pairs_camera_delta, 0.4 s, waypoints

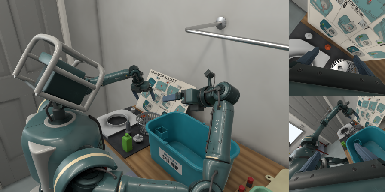R 126 19 835, -59 12 80, 81 14 57, 110. L 6 12 1409, 31 74 59, 86 4 -50, 110. Base. Camera 810, -2 -89 -45

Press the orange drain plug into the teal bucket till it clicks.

R: position x=+0 y=+0 z=+0 | L: position x=-9 y=-6 z=+18 rotation rx=+2.6 ry=-4.1 rz=+0.7 | base forward=+0 left=+0 turn_left=+0.0
